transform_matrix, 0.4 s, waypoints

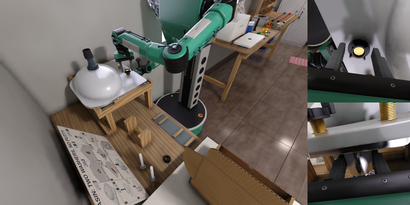R 514 -126 174, 99 8 12, 8 -100 -1, 44. L 507 -75 261, -1 0 -100, 91 -42 -1, 50. Base. Camera 879 667 751, -43 -56 -70, -76 65 -5
right matrix: -0.116 0.084 0.990 0.514 -0.019 -0.996 0.083 -0.126 0.993 -0.009 0.117 0.174; gripper: 0.044
left matrix: 0.422 0.907 -0.008 0.507 0.907 -0.422 0.002 -0.075 -0.001 -0.008 -1.000 0.261; gripper: 0.050
base: 0.000 0.000 0.000

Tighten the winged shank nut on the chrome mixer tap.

right matrix: -0.125 0.079 0.989 0.514 -0.018 -0.997 0.077 -0.126 0.992 -0.008 0.126 0.178; gripper: 0.025
left matrix: 0.430 0.903 0.000 0.506 0.903 -0.430 0.003 -0.075 0.002 -0.001 -1.000 0.261; gripper: 0.020
